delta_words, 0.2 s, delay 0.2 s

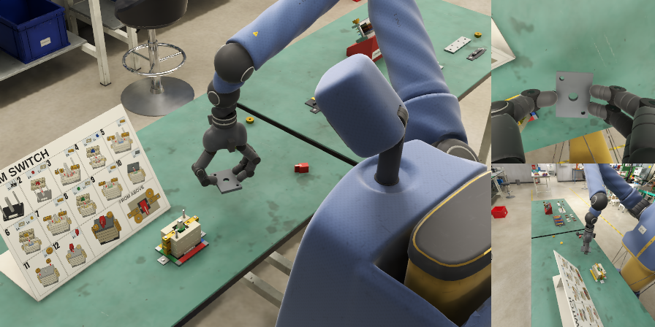R -52 1145 1394, 0 100 0, 92 0 39, 46, tips 0 -35 160, 15 34 161, -15 34 161. Base. Camera 1236, 0 62 79, 100 0 0

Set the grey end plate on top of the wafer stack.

R left 54 up 30 near 77 cw 31 close 15t500506497i500495498m500496498 B500500500
